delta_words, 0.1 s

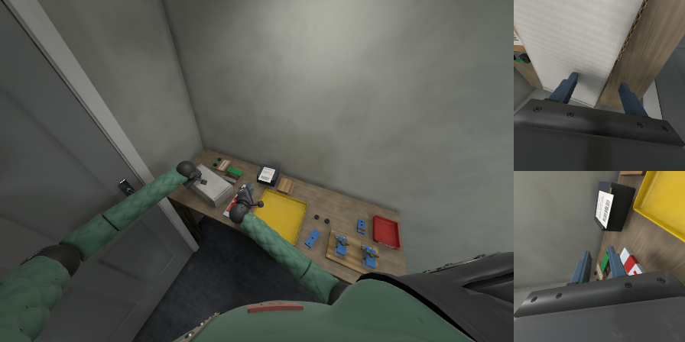R -34 740 579, 21 29 93, 28 89 -34, 30. L -367 782 645, -15 92 36, -60 20 -77, 75. Base. Head -13 46. Camera 865, 0 72 69, 100 0 0

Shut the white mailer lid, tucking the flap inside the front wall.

R right 34 down 18 away 19 tipaway 3 cw 1 tipleft 12 L down 2 tipaway 0 B500500500
